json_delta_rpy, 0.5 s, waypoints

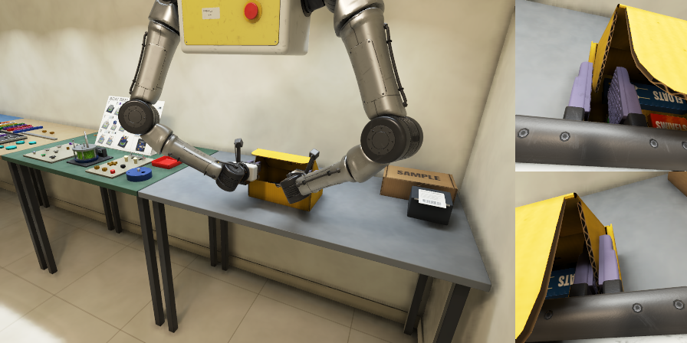R 195 -170 112, 99 -7 -11, -7 -100 -3, 2. L 167 48 118, 99 -3 -12, -2 -100 2, 20. Base. Camera -758 -396 503, 84 39 -37, 43 -90 2

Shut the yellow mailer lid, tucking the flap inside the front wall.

{"right": {"position": {"x": -0.6, "y": 0.3, "z": -0.1}, "rotation": {"roll": 0.2, "pitch": -0.2, "yaw": 0.0}, "grip": 0.00}, "left": {"position": {"x": -87.1, "y": -15.4, "z": 53.2}, "rotation": {"roll": 15.2, "pitch": 19.3, "yaw": -17.2}, "grip": 0.78}}
